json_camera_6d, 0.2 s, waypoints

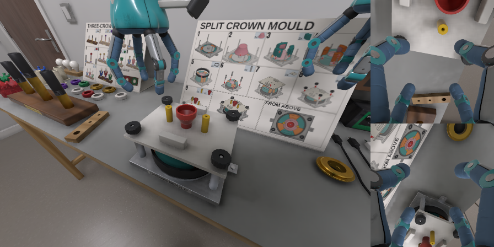R 257 -81 200, 0 79 62, -64 48 -61, 70, tips 0 -41 123, 42 0 123, 0 42 123, -42 0 123. L -67 -84 241, 1 79 62, 52 52 -67, 69, tips 0 42 123, 42 0 123, 0 -41 123, -41 0 123. Base. Head 0 38. Camera 251, 0 -78 -62
{"right": {"position": [0.257, -0.081, 0.200], "rotation": [0.772, 0.391, -0.501, -0.635, 0.480, -0.605], "gripper": 0.070, "thumb": [0.000, -0.041, 0.123], "index": [0.042, 0.000, 0.123], "middle": [0.000, 0.042, 0.123], "ring": [-0.042, 0.000, 0.123]}, "left": {"position": [-0.067, -0.084, 0.241], "rotation": [0.853, -0.332, 0.404, 0.523, 0.523, -0.673], "gripper": 0.069, "thumb": [0.000, 0.042, 0.123], "index": [0.042, 0.000, 0.123], "middle": [0.000, -0.041, 0.123], "ring": [-0.041, 0.000, 0.123]}, "base": [0.000, 0.000, 0.000], "head": [0.002, 0.667]}

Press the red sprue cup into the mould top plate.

{"right": {"position": [0.257, -0.081, 0.200], "rotation": [0.772, 0.391, -0.501, -0.635, 0.480, -0.605], "gripper": 0.070, "thumb": [0.000, -0.041, 0.123], "index": [0.042, 0.000, 0.123], "middle": [0.000, 0.041, 0.123], "ring": [-0.042, 0.000, 0.123]}, "left": {"position": [-0.113, -0.106, 0.257], "rotation": [0.824, -0.358, 0.439, 0.566, 0.505, -0.652], "gripper": 0.070, "thumb": [0.000, 0.041, 0.123], "index": [0.042, 0.000, 0.124], "middle": [0.000, -0.041, 0.123], "ring": [-0.041, 0.000, 0.123]}, "base": [0.000, 0.000, 0.000], "head": [0.002, 0.667]}
